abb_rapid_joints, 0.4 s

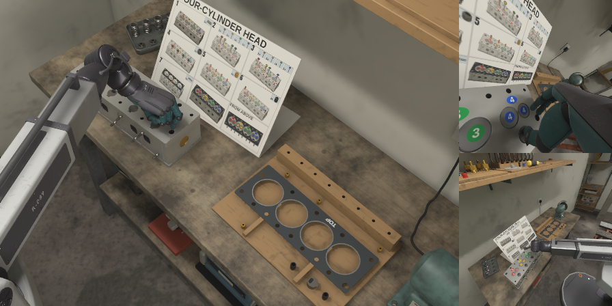R joints -44 86 118 -42 -86 83, 579 329 127, 1 -13 -99, 78 -62 9, 32, tips 15 25 121, 24 71 123, 6 72 123, -9 31 78, -18 32 71. Torso joints 708. Base. Camera 266 -555 1274, 29 51 -81, 87 -50 0
MoveAbsJ [-43.6,86.1,117.7,-42.4,-86.1,83.5], vmax, fine, tool0;
g_MoveTo 31.6;
Set_thumb [15.3,24.9,120.9];
Set_index [23.8,71.0,122.5];
Set_middle [5.9,72.0,122.7];
Set_ring [-8.6,31.3,78.2];
Set_little [-18.4,32.3,70.5];
Set_torso [708.1];
Set_base [0.0,0.0,0.0];

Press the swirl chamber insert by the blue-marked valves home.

MoveAbsJ [-43.5,84.9,119.8,-42.6,-85.3,84.1], vmax, fine, tool0;
g_MoveTo 33.1;
Set_thumb [14.7,22.7,123.0];
Set_index [23.9,71.5,122.9];
Set_middle [5.9,71.7,122.7];
Set_ring [-8.6,31.1,77.6];
Set_little [-18.2,32.5,71.2];
Set_torso [707.3];
